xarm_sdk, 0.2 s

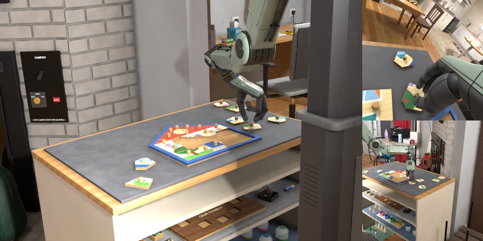R 542 -246 55, 1 0 -100, -68 -73 -1, 19, tips 20 37 149, 31 75 150, 8 75 150, -13 48 79. Base. Camera -801 851 615, 82 -48 -31, -52 -85 -5
arm.set_servo_cartesian([542.5, -245.5, 55.2, -179.6, 0.0, -43.1])
arm.set_gripper_position(140)
arm.move_thumb(19.6, 37.0, 149.1)
arm.move_index(30.9, 74.8, 150.2)
arm.move_middle(8.3, 75.4, 149.7)
arm.move_ring(-13.4, 48.3, 79.5)
base.move(0.0, 0.0, 0.0)

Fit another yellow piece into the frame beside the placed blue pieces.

arm.set_servo_cartesian([542.5, -245.6, 47.4, -179.8, 0.0, -42.9])
arm.set_gripper_position(134)
arm.move_thumb(19.9, 37.7, 149.1)
arm.move_index(30.9, 73.3, 150.2)
arm.move_middle(8.2, 74.8, 150.5)
arm.move_ring(-13.4, 48.4, 78.7)
base.move(-0.2, 0.0, 0.0)
